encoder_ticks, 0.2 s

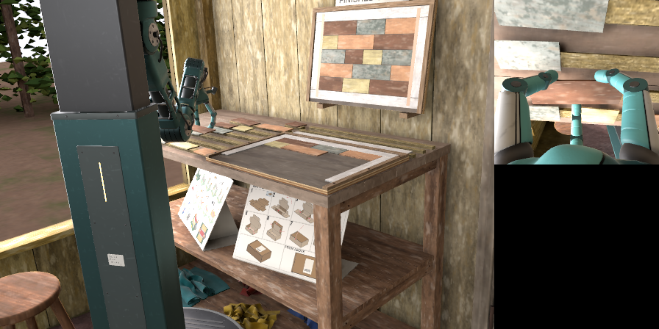R joints -1 24 112 19 -96 158, 533 43 53, 6 1 -100, -86 -51 -6, 68, tips 0 -42 152, 36 21 152, -38 22 152. Torso joints 578. Base. Camera -1157 -704 452, 91 31 -29, 30 -95 -8
2040,2323,3320,2267,955,3851,68,0,-42,152,36,21,152,-38,22,152,578,0,0,2048

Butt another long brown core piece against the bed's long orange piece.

2131,2295,3368,2317,952,3785,53,0,-41,151,33,19,151,-32,19,151,578,0,0,2048
